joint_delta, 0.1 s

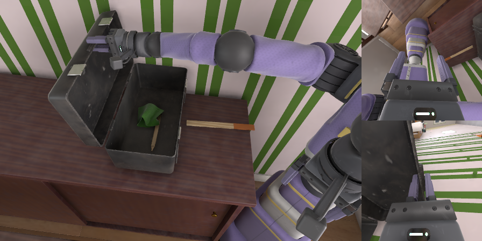R joints 112 29 118 64 -10 -40 149, 417 -629 330, 71 -70 -10, 7 -7 100, 13. L joints 106 9 -70 90 -79 111 -96, 326 -27 338, 0 0 -100, 0 -100 0, 68. Torso joints 359. Camera 591 -59 707, -41 -46 -78, -78 63 4

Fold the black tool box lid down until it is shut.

R502466491584559435465498
